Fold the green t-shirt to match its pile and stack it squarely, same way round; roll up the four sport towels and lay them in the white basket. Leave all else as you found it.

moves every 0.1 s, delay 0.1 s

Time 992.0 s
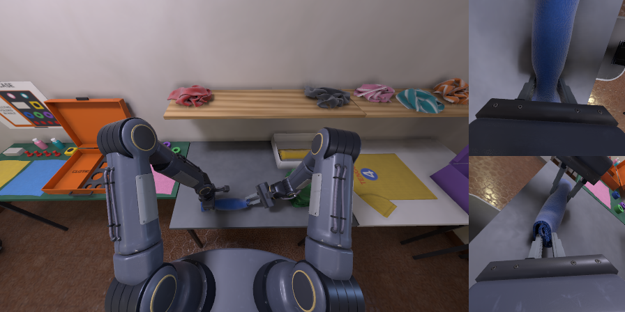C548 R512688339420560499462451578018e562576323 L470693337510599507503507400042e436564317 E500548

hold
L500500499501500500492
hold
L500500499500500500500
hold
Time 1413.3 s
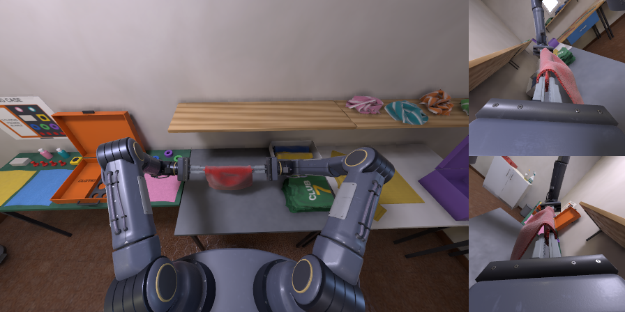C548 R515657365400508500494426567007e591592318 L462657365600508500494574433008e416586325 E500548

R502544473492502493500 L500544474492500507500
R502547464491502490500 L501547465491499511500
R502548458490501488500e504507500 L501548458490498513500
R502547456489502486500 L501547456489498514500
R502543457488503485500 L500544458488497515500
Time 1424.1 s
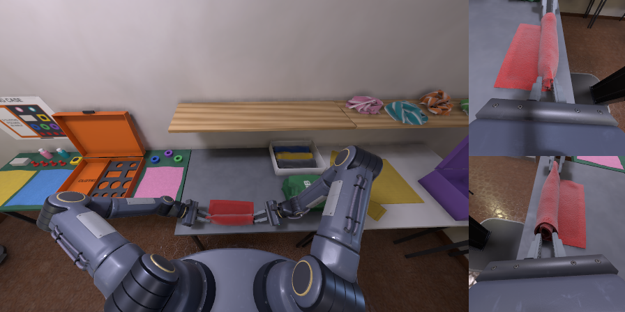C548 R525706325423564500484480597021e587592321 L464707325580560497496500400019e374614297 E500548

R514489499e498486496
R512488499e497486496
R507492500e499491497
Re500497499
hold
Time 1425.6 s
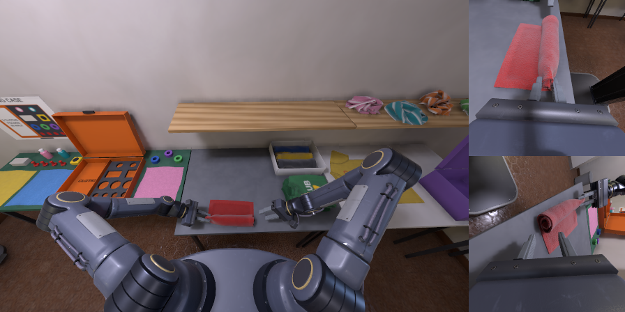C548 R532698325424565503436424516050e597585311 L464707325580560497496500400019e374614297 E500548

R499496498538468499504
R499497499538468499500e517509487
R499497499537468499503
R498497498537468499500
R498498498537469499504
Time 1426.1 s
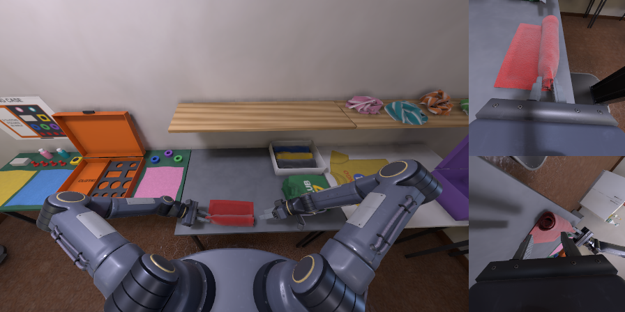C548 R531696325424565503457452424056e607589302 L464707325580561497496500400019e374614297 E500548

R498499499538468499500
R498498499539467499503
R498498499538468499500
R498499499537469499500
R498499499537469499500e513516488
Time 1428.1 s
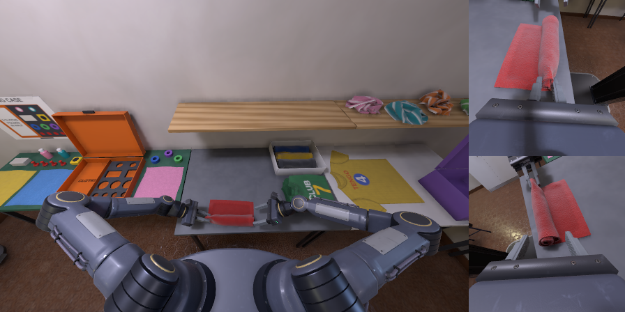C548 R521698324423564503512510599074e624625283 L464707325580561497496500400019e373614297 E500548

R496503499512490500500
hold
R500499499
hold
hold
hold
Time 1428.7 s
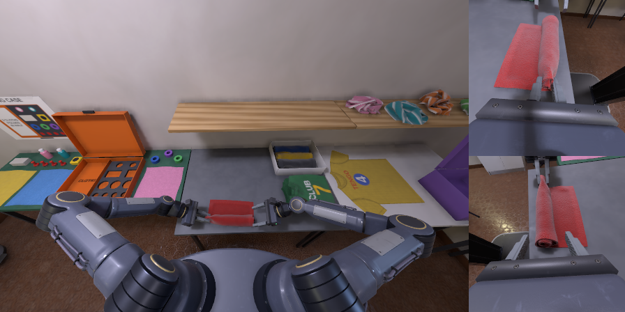C548 R520698324423563503503499600074e624628283 L464707325580561497496500400019e374614297 E500548

R499503499500500501500
R497506498500500502497
R496510497499501503500
R496513497499501503500
R496515497500500502500
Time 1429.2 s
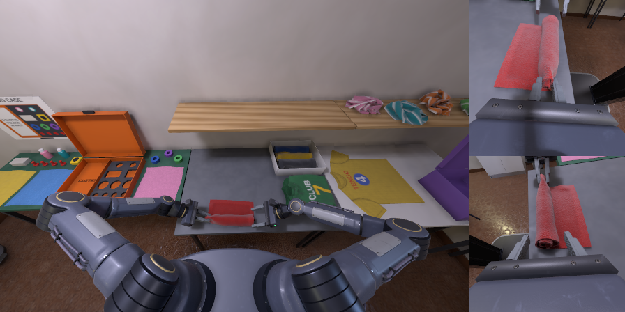C548 R518703323420560503504500600071e624634281 L464707325580561497496500400019e374614297 E500548

R496515498
R497511499
R498508499
hold
hold
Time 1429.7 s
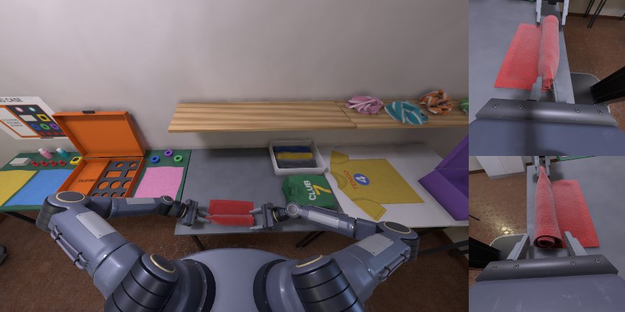C548 R517708323420560503504500600071e623639282 L464707325580561497496500400019e374614297 E500548

R500500499
hold
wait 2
R500498500500500500487
R500498500500500500473
R500498500
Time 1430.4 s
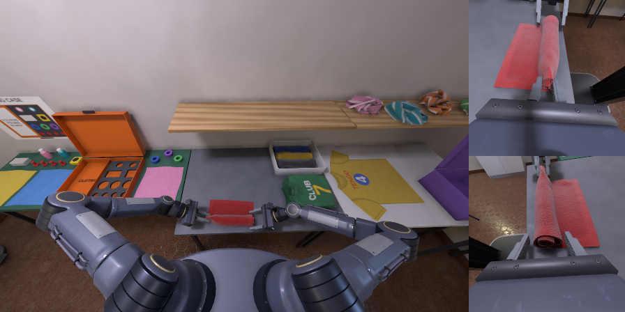C548 R517708323420560503504500600071e622639282 L464707325580561497496500400019e374614297 E500548

R500497499500500500460
R500497499
R500497500500500500460
R500497500500500500490
R500498499500500500490
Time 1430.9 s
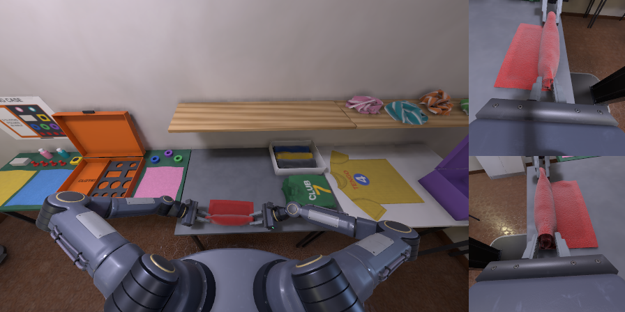C548 R517707323420560503504500600025e623638282 L464707325580561497496500400019e374614297 E500548

R501499499500500500497
R501499499500500500490
hold
hold
hold
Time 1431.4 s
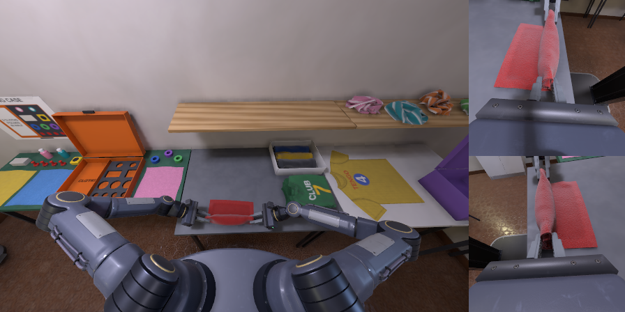C548 R517707323420560503504500600018e623638282 L464707325580561497496500400019e374614297 E500548

hold
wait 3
R500499500497502500500 L500499500497498500500
R500499501494504500500 L500499501494495500500
R500499502491507500500 L500499503490493500500
R500498503488510501500 L500498504488491499500
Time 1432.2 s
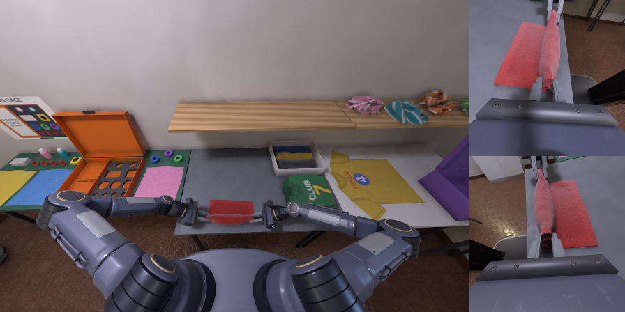C548 R517706324420560503508507599018e623637283 L464707326580560497501493400019e374613297 E500548

R501498504486510501500 L500498504487490499500
R501498504486510501500 L499498503486490500500
R500498504487510501500e499499502 L500498504486491500500
R500499503487510501500e499501501 L500498504487491500500
R501499503486511502500 L500498503486490500500
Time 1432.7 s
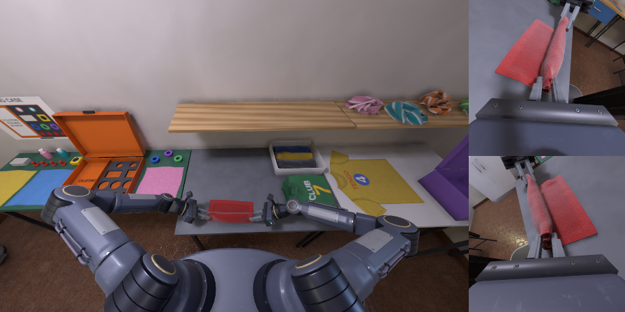C548 R517706326419559503526532591018e622635285 L464706328581559496519468407018e376612301 E500548

R501498503486511502500 L500498503487490499500
R501498504487510501500 L499499504487490499500
R500499504487510501500 L499499504486490500497
R501499504486510501500 L500499504486490500500
R501499503486510501500 L500499504486490500500
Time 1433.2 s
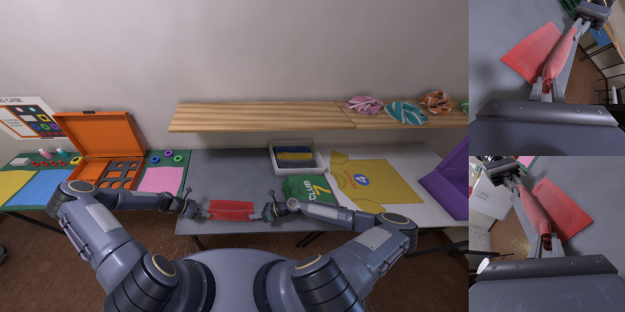C548 R517706328418557504543556571018e621633288 L464706331582557496536443426016e379609304 E500548

R501499503486510501500 L499499503486490500500
R501499503486510501500 L499498503486491500500
R501498503486509501497 L500498503486491500500
R501499503486509501496 L500499503486490501500e509494509
R501499503486510501508 L500499503486490500500
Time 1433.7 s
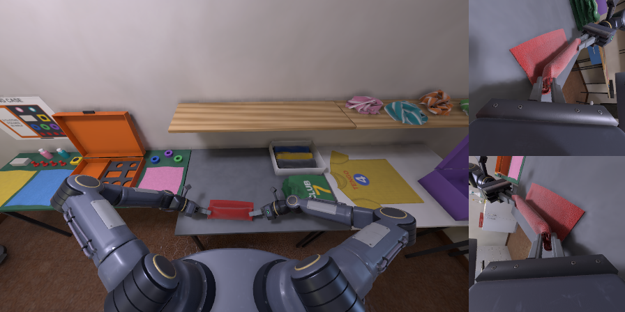C548 R517705331418557503552573544017e620630291 L464705333582557496548427451016e383607308 E500548

R500499503486510501500 L499499504486490500500
R500499503486510501500 L499499504486490500500
R501499503486510501500 L499499503486490500500
R501499503486510500500 L500499503486490500500
R501499504486509500500 L500499503486490500500
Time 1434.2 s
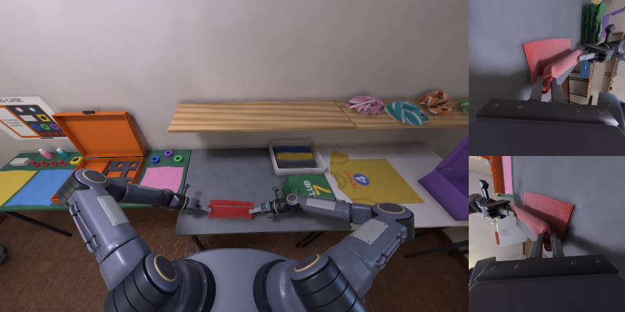C548 R518705332417556504556582516016e619628293 L464705335583556496554418479016e385605310 E500548

R501499504486509501500 L499499503486491500500
R500499503486510501500 L499499503486491501500
R500499502486510501500 L500499503485490501500
R501499502486510501500 L500499503485490500500
R501499503486510501500 L499500503486490500500
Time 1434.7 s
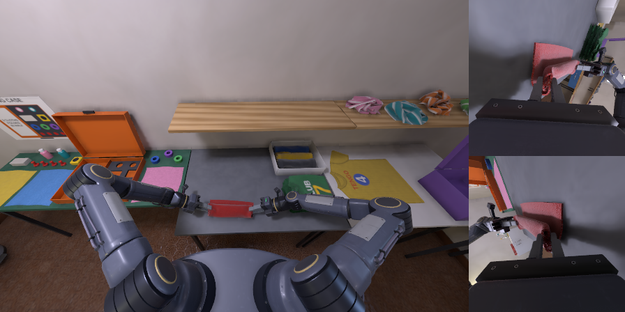C548 R518705335417555504554582481016e617625297 L464705337583555496555418515016e390603314 E500548

R501499503486510501500 L500500503486490500500
R501499503486509501500 L500499502486491500500
R501500502486509501500 L499499502486491500500
R500500502489507501500 L499499502489492500500
R500499501492505501500 L499500501492495500500
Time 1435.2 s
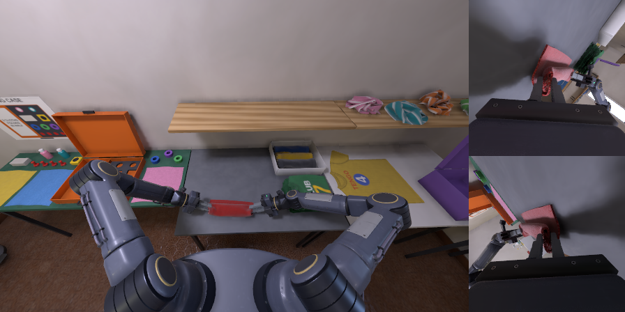C548 R518705337416555504546575452015e616623299 L464705339584554496550425544016e393602317 E500548

R500499500496503500500 L500499501496497500500
hold
L500499499
hold
hold
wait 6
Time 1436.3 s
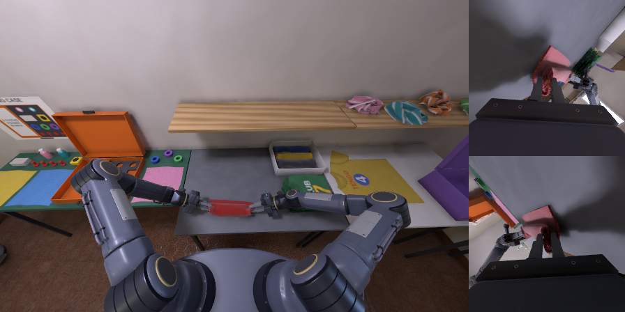C548 R518705337416555504545573448015e616622300 L464705339584554497549427548016e393602317 E500548

hold
R500499499499500500500 L499499499499500500500
R500499500497502500500 L500499500497498500500
R501499501494504500500 L500500501494496501500
R501499501490507500500 L500500501490494501500
R500500502487509501508 L499499502487491501497
R500500502486509501500 L500499502485490500508
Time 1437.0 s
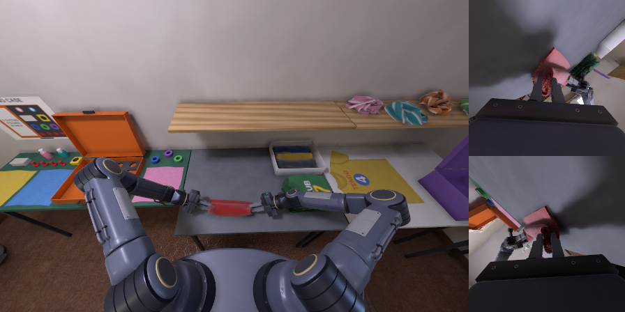C548 R518705338416555504539565434015e615621301 L464705340584555496545435562016e395601318 E500548

R500499502485509501500 L500500502485491500500
R501499502485509500500 L500500502486491501500
R501499503485510500500 L500499502486491501500
R500499503486510501500 L500499503486490501500
R500500502486510501500 L500500503485490501500
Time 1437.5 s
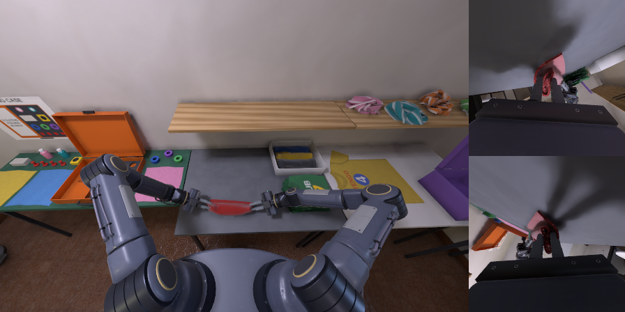C548 R518705339416555504526546415014e613618304 L464705342584555496534454582015e399600321 E500548

R500500502486509500500 L500500502485491501500
R500499502486509500500 L500500502486491500500
R500499502485510501500 L500500502486490500500
R500499502485510501500 L500499502486490501500
R501500502485509500500 L500499502485491501500
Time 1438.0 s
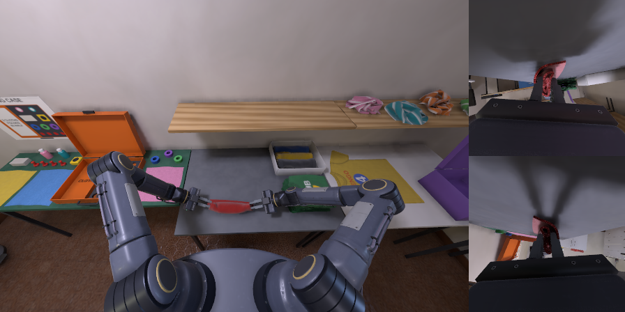C548 R518705341416554504507518402014e610615307 L464705343584554496517482597015e403599323 E500548

R501500503486509500500 L500499502485491501500
R500499503486510501500 L500500502486490501500
R500499502486510501500 L500500502486490501500
R500499501486509500500e496497504 L500499502486491501500
R500500502486509500500 L500500502486491501500
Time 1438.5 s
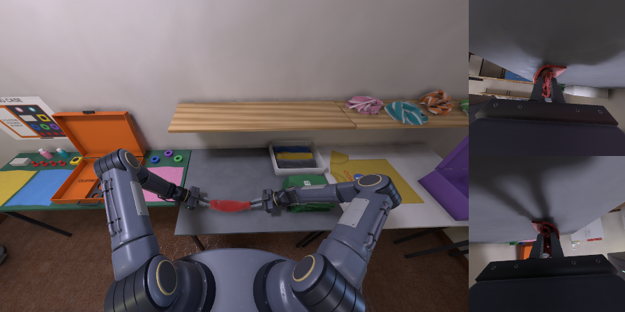C548 R518705343416555504489491401014e607613310 L464706345583555496499509600015e407598325 E500548

R500500502486510500500 L500500502485490501500
R500500502486510500500 L500500502486490501500
R500499503485509500500 L500499503486490501500
R500499503485509500500 L500500503486490501500
R500499502486510500500 L500500502486491501500e512499505
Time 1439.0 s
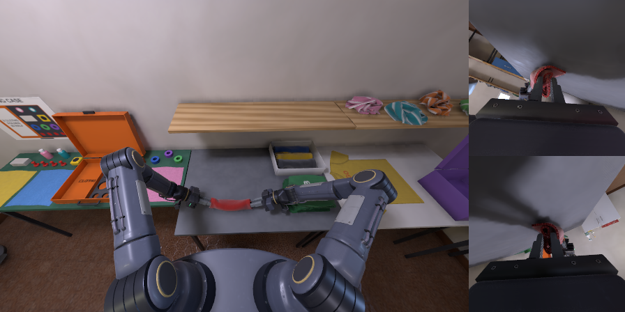C548 R518706344417555504474467409014e604611313 L464706347583555496482533593015e410598327 E500548

R500500502486510500500 L500500502485491501500
R500500502486510500500 L501499502485490501500
R500500502486509500500 L500500503486490502500
R500500502486509500500 L500500502486490502500
R500500503486510500500 L501500502486490501500
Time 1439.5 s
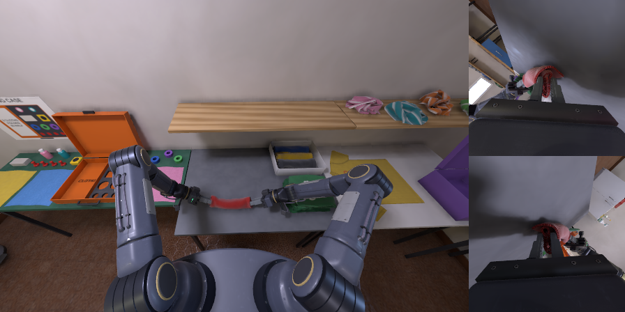C548 R518706346417556503458442430014e599607316 L465706349582557496464558573015e416597329 E500548

R500499503486510500500 L500500502486491501500
R499499503485510500500 L500499503486490501500
R499500503486510499500 L501499503486490501500
R500500502487509499500 L500500502487491501500
R500499501489508500500 L500500501489492501500
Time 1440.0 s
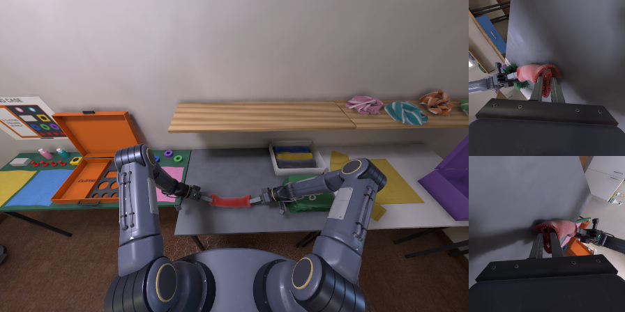C548 R518706348418557504447427457014e595604319 L465706350582557496452573548015e419597330 E500548

R500500501492506500500 L500500501492494501500
R500500500496503500500
L500499500499499500500
R500499499500500500500
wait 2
L494500499500500500516
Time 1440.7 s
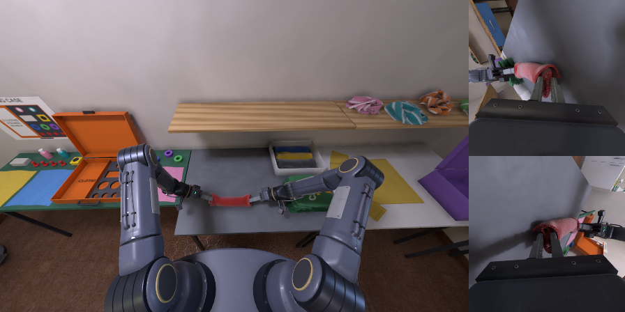C548 R518706348418558504445424465014e594603320 L465706351582557496449576540015e420597330 E500548

L488500499
L485499498
L485497498500500500517
L484495499
R500499499500500500490 L485494499500500500512
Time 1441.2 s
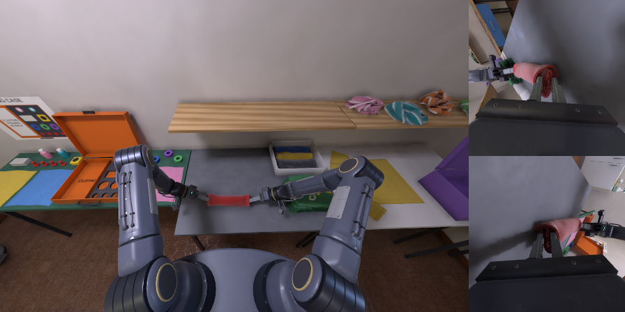C548 R518706348418558504445424465014e594603320 L458706351582557496449576540031e417597329 E500548

L486493498
L487492498500500500506
L488490499
R500500499500500500510 L491489499
R500500499500500500506 L495492499
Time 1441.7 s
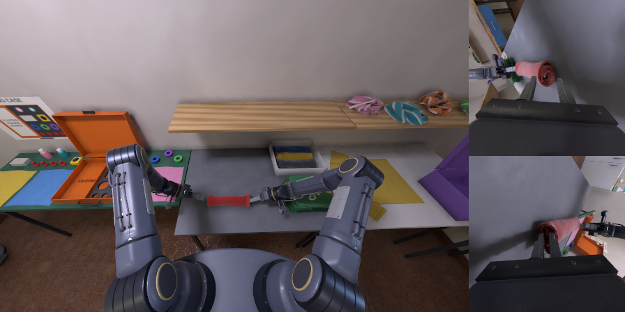C548 R518706348418558504445424465008e594603320 L451702350582557496449576540042e414594327 E500548

hold
hold
L500499499
R500499499500500500497
hold
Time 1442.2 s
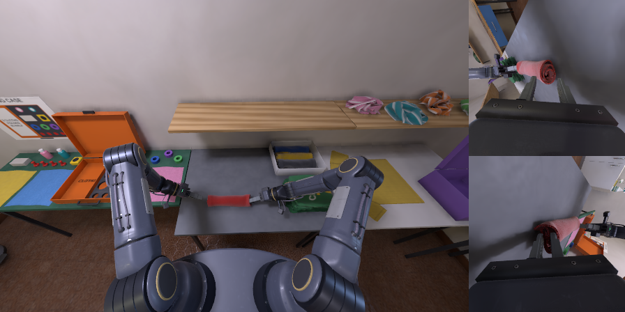C548 R518706348418558504445424465012e594603320 L450700350582557496449576540042e414593327 E500548

hold
hold
L501499499508505501500
L501498500516511501503
L502497500525518501500
L502497500532523502504
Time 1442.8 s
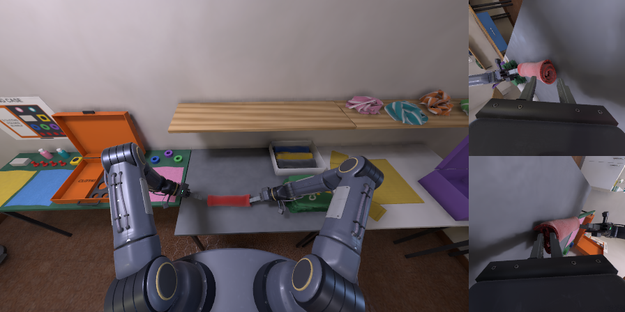C548 R518706348418558504445424465012e594603320 L450700350581558496452571552042e414592326 E500548

L502496500534524502500
L502496500535525502500
L502497500536525503500
L502497501535524502504
L502496500535525502500
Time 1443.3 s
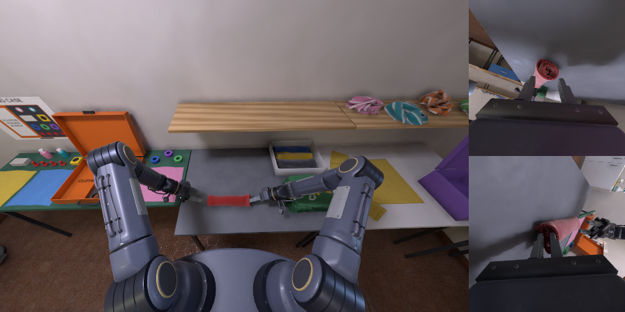C548 R518706348418558504445424465012e594603320 L452698351578563499485519597046e409588322 E500548

L502496500535526502503
L502496499533527502500
L501497499532528502500
L501497499532528502500
L501497500532528502505
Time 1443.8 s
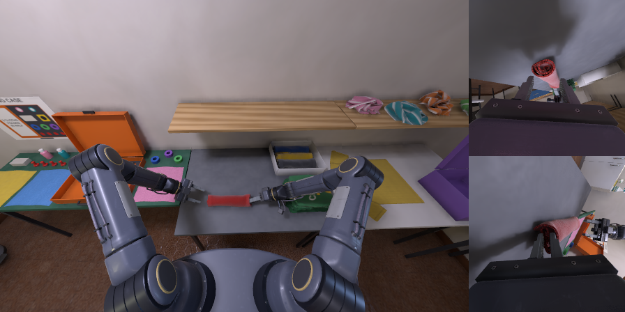C548 R518706348418558504445424465012e594603320 L453697351576565502534458584053e402587318 E500548

L501497499532528502500
L501497499533528502500
L501496499532528502500
L502496499532529503507
L504496499528530506500
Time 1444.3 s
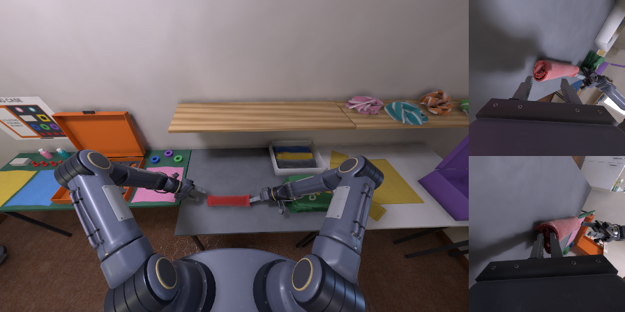C548 R518706348418558504445424465012e594603320 L453695351575566502565426519058e395589313 E500548

L507495498525533510505
L510494498524533513500
L513493499524533513504
L516493499523533512500
L519493500524534513505e530479507
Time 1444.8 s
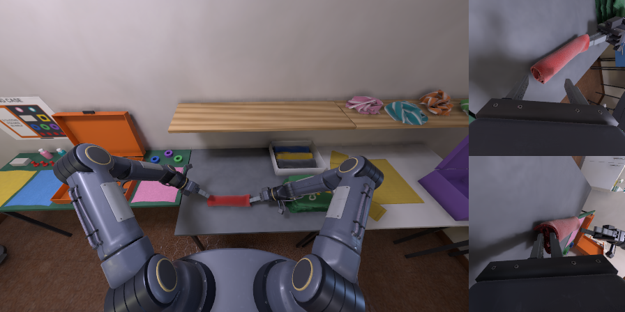C548 R518706348418558504445424465012e593603320 L457693351561579495565447445074e400582314 E500548

L521495501524533513500
L522498501522532513500
L523502497518531518500
L524505494514528524500e574479510
L522506494510522522500
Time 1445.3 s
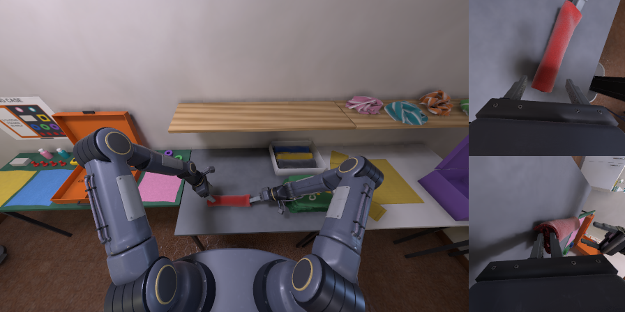C548 R518706348418558504445424465012e594603320 L469692351535594501522493403079e421571318 E500548

L517506495508516517500
L508503496504509510500
hold
L499500499
hold
